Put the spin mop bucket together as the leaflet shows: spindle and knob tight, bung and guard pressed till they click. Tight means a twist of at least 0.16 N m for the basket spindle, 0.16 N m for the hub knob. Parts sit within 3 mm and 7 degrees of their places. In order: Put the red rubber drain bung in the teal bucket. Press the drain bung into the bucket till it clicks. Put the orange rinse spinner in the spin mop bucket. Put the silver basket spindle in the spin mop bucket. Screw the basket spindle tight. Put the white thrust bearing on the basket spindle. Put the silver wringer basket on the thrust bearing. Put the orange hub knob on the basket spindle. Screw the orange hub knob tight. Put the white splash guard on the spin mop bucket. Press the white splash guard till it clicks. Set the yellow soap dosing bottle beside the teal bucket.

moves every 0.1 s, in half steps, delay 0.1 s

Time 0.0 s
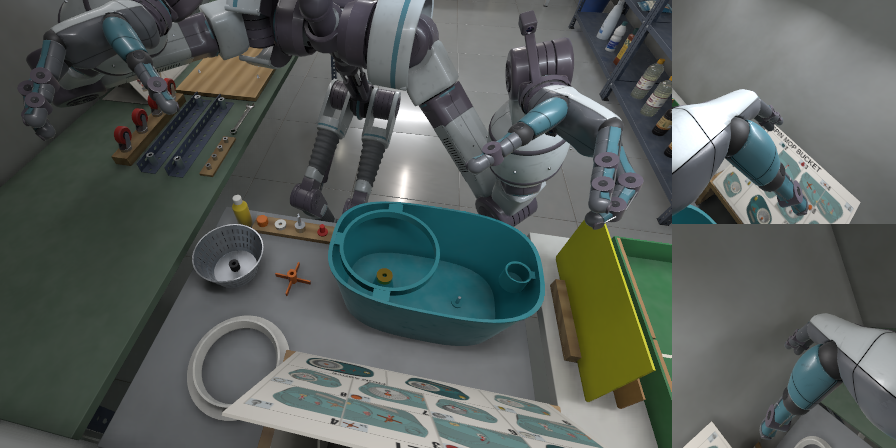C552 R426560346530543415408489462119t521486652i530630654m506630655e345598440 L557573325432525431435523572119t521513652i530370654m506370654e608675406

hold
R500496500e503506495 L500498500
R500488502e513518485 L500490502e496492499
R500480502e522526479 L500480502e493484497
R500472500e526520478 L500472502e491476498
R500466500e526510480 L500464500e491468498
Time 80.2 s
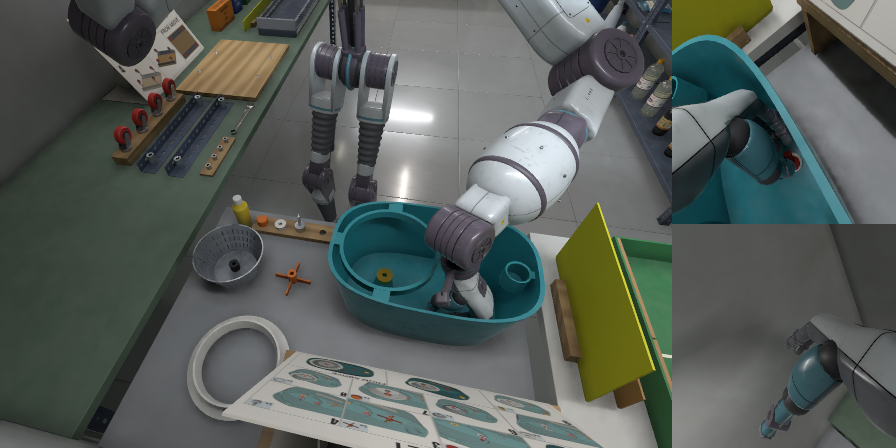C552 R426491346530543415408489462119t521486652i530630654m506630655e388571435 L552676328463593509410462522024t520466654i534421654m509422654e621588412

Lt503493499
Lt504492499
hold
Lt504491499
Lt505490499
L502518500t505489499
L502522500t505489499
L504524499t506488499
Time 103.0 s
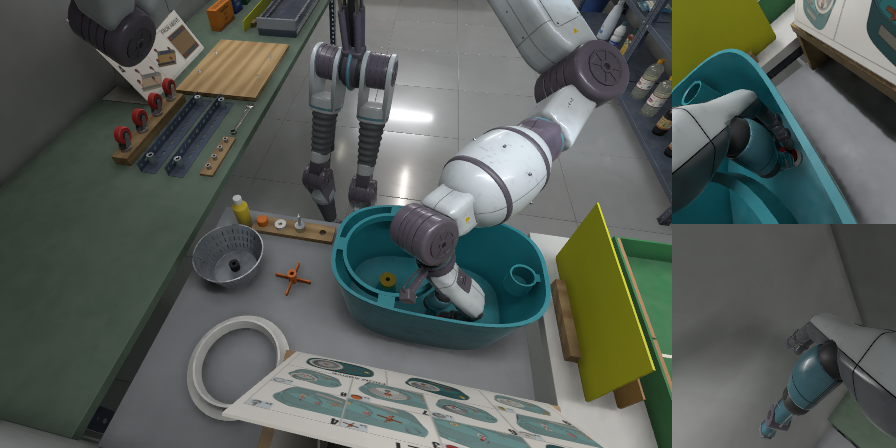C552 R426491346530543415408489462119t521486652i530630654m506630655e388571435 L550672326484598506405482528004t522454653i534430655m509429654e614590408

L500506500500500498500
L500508500
L498506500
L498506500
hold
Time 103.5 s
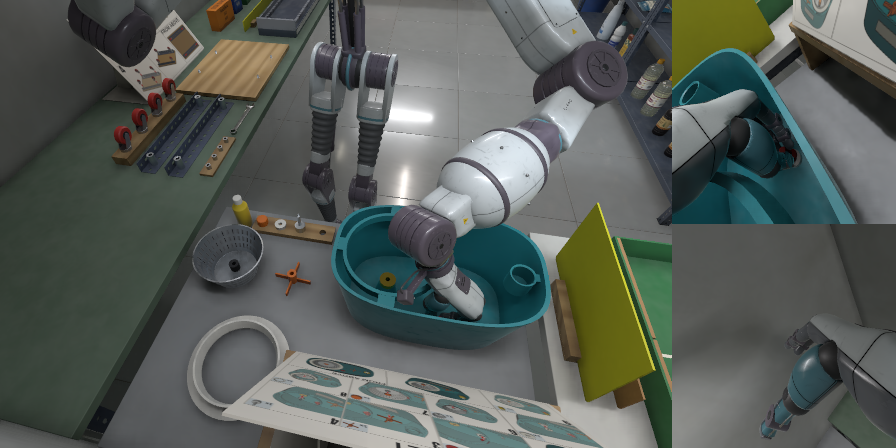C552 R426491346530543415408489462119t521486652i530630654m506630655e388571435 L550673326484599506405483528004t522454653i534430655m509429654e613590408

hold
L500500500
hold
hold
hold
hold
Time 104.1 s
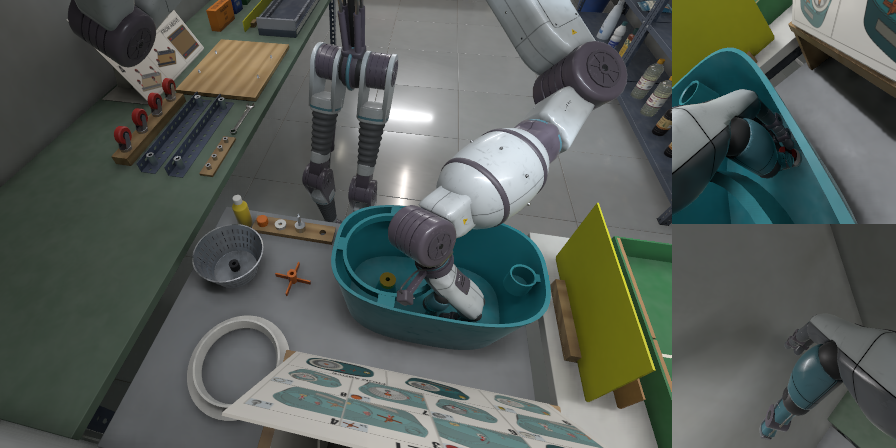C552 R426491346530543415408489462119t521486652i530630654m506630655e388571435 L550673326484599506405483528004t522454653i534430655m509429654e613591408

hold
Lt500498500i500501500m500501500
Lt501500500i500501500m500501500
Lt500501500i500499500m500499500
hold
Lt500501500i500498500m500498500
Lt500502500i500498500m500498500
Lt500504500i500496500m500495500
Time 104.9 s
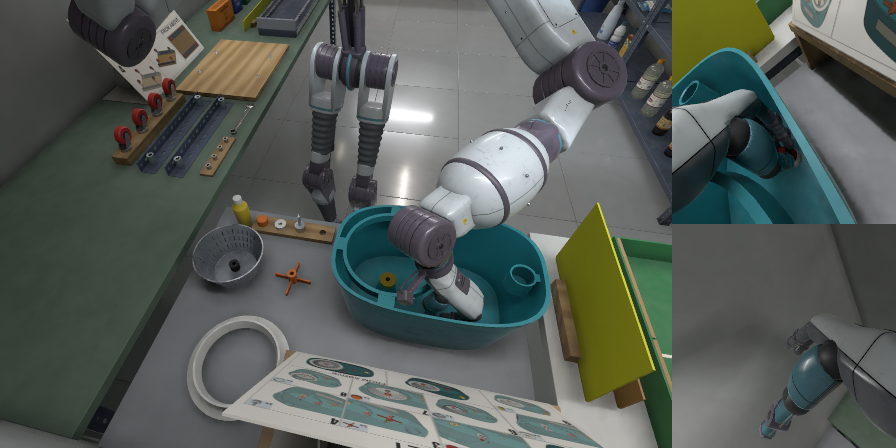C552 R426491346530543415408489462119t521486652i530630654m506630655e388571435 L550673326484599506405483528007t522455653i534428655m509428654e613591408

Lm500496500
Li500497500m500498500
hold
Lt500501500
hold
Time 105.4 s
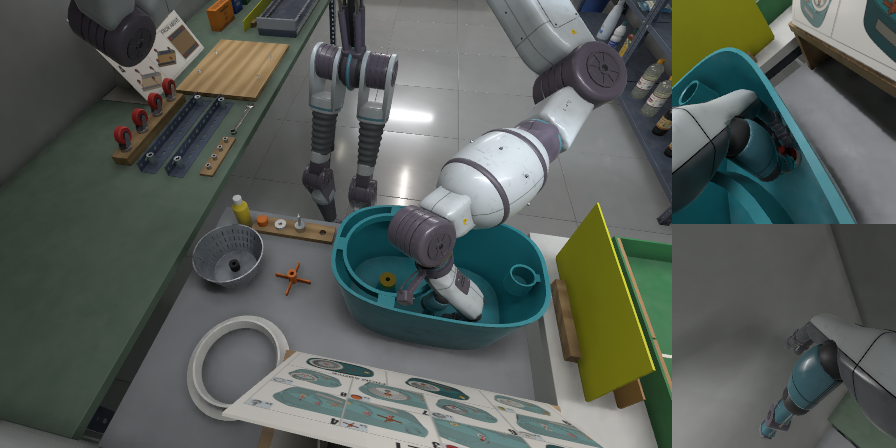C552 R426491346530543415408489462119t521486652i530630654m506630655e388571435 L550673326484599506405483528015t522459653i534424655m509424654e613591408

hold
hold
hold
L500500500501500504500
L500498502501498506500
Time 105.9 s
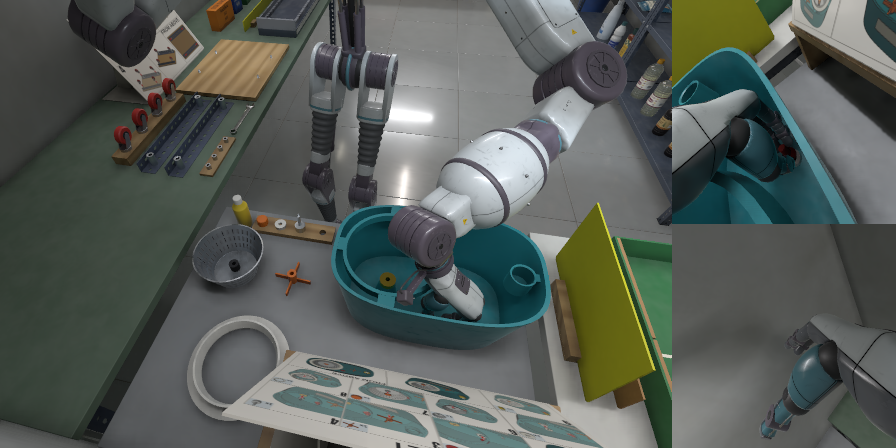C552 R426491346530543415408489462119t521486652i530630654m506630655e388571435 L550673326484599506405483528015t522460653i534424655m509424654e613591408

L500498502501498506500
L500498500501498506500
L500500500501498506500
L500500502501498506500
L498500502501498506500
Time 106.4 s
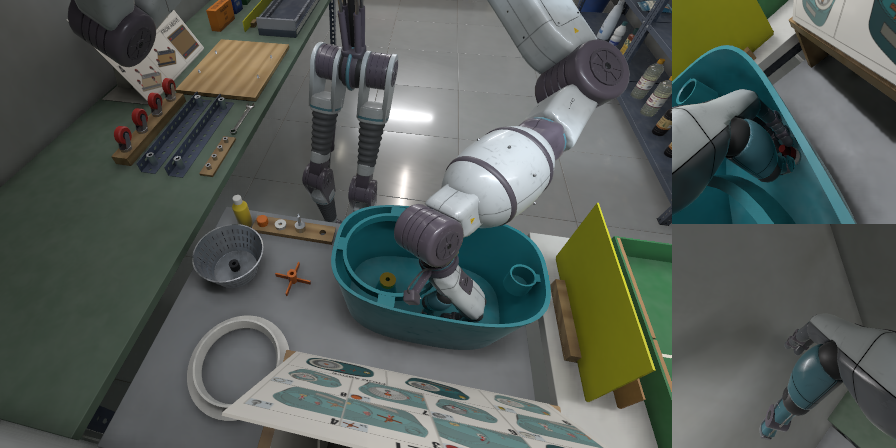C552 R426491346530543415408489462119t521486652i530630654m506630655e388571435 L549673326479597507406477526015t522460653i534424655m509424654e615590409

L498498500501498506500
L498498500501498506500
L500498500501498506500
L500498502501498506500
L500498502501498506500
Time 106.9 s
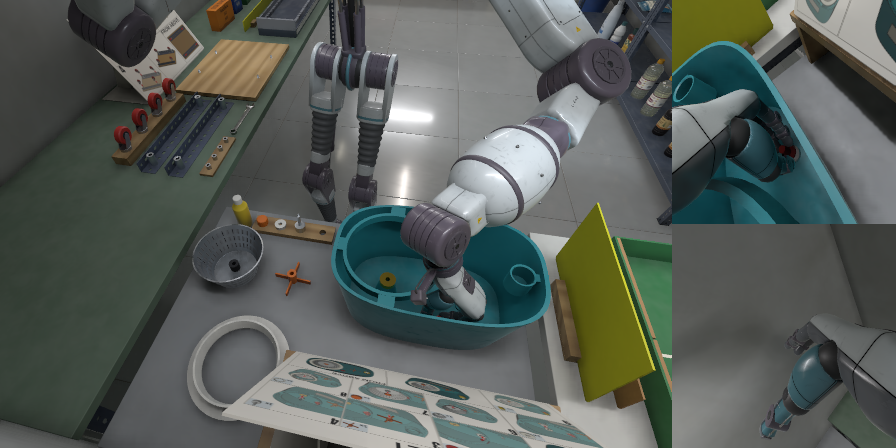C552 R426491346530543415408489462119t521486652i530630654m506630655e388571435 L549673327474596508407473524015t522460653i534424655m509424654e616590410

L498500500502498508500
L498500500502498508500
L500500500501498506500
L500498502501498506500
hold
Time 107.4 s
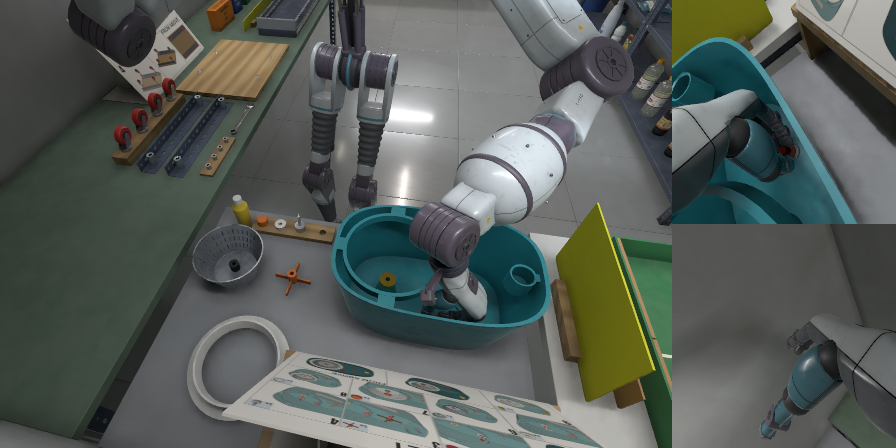C552 R426491346530543415408489462119t521486652i530630654m506630655e388571435 L548672327468594508408467522015t522460653i534424655m509424654e618590411

hold
hold
L502496498500500502500
L503492497501500504500
L508488498501500504500
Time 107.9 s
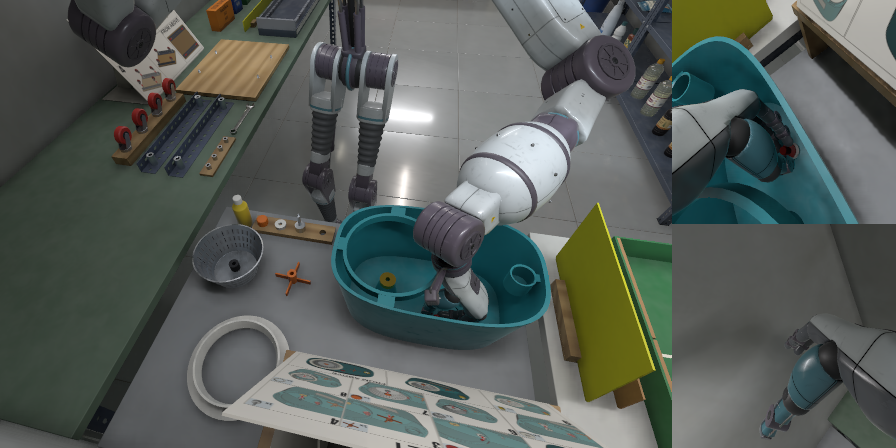C552 R426491346530543415408489462119t521486652i530630654m506630655e388571435 L549671327466594508409465521015t522460653i534424655m509424654e618590411

L510488500501500504500
L514492497
L516496497
L518500496
L518500496
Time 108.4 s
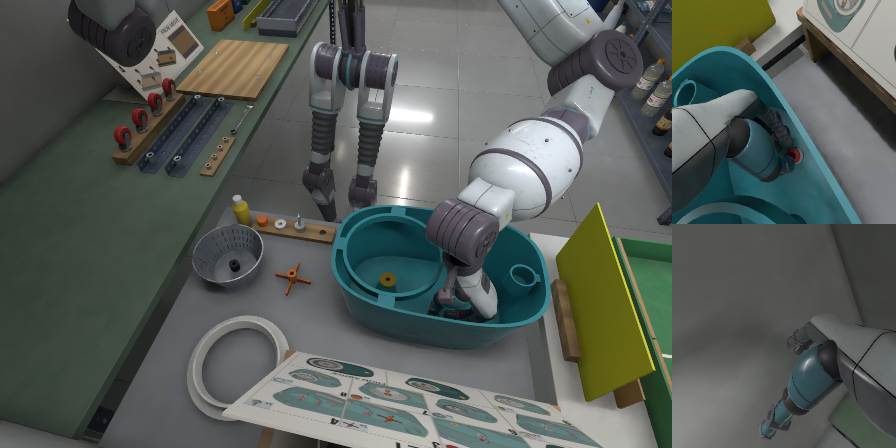C552 R426491346530543415408489462119t521486652i530630654m506630655e388571435 L552669326464593509410463521015t522460653i534424655m509424654e621587412

L512500497
L504500499
hold
hold
L500502500
L500506500
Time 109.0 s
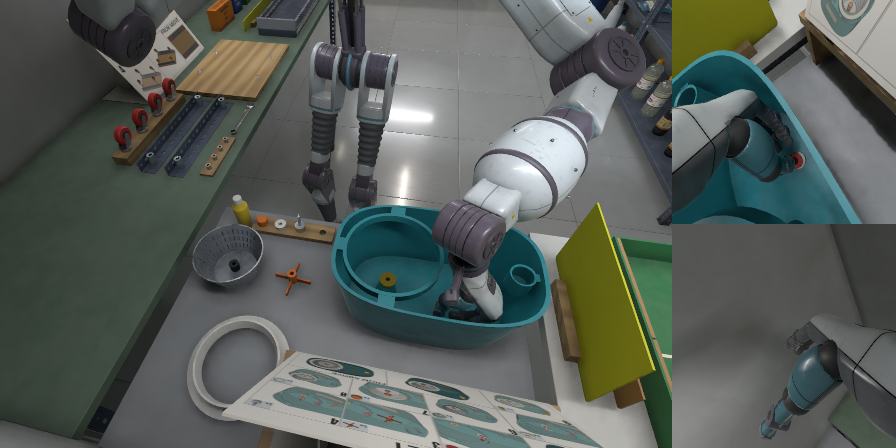C552 R426491346530543415408489462119t521486652i530630654m506630655e388571435 L554669326464593509410463521015t522460653i534424655m509424654e622587413

L500508500
L500508500
L500508500
L500508500
L500508500
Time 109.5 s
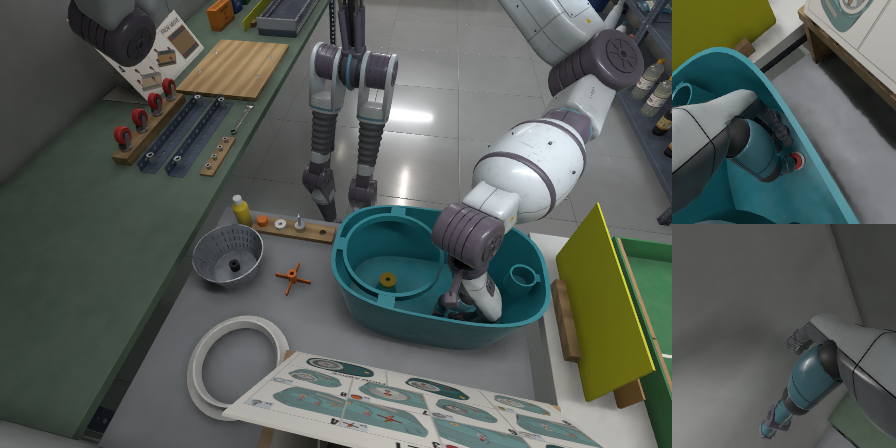C552 R426491346530543415408489462119t521486652i530630654m506630655e388571435 L554671326464593509410462521016t522460653i534424655m509424654e621588413

Lt500499500
L500500500
hold
hold
hold
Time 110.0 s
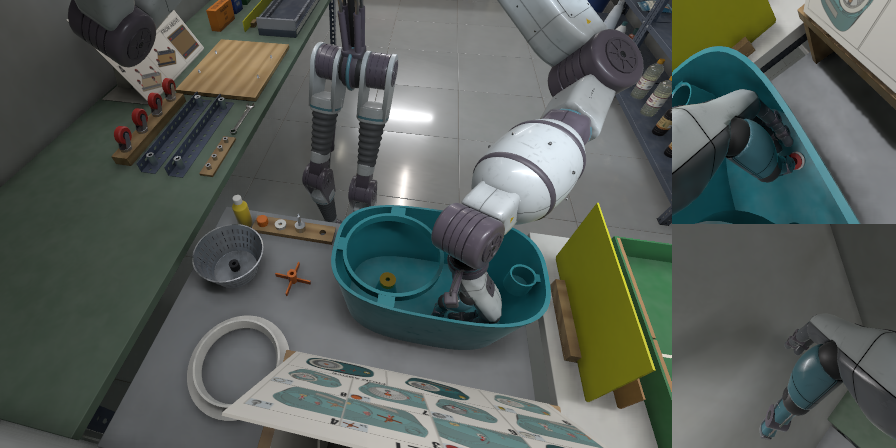C552 R426491346530543415408489462119t521486652i530630654m506630655e388571435 L554671326463593509410462521016t521460653i534424655m509424654e621588413

Lt500499500
hold
L500502500
L500508500t500499499
L500514500
L500516500
L500516502t500497500
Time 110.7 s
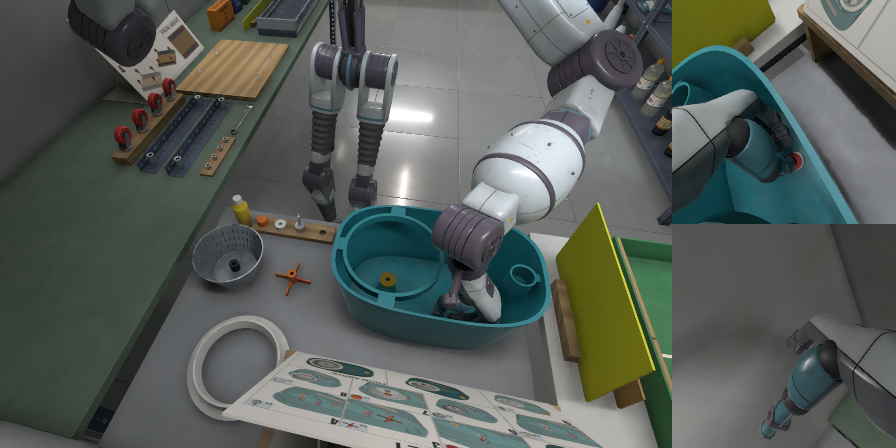C552 R426491346530543415408489462119t521486652i530630654m506630655e388571435 L554672326463593509410462521017t521462653i534424655m509424654e621588413

L500516502
L500518500t501495500
Lt502493499
L502516500t504491499
L502518500t504489498
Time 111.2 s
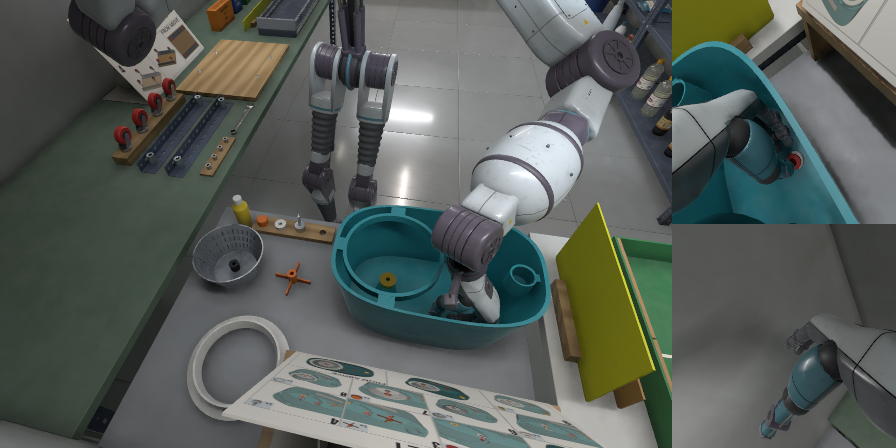C552 R426491346530543415408489462119t521486652i530630654m506630655e388571435 L553673326463592509410462521021t518465654i534424655m509424654e621589413

L502518500t505488498
L502520500t506487498
Lt506486498
Lt507485497
Lt507484497
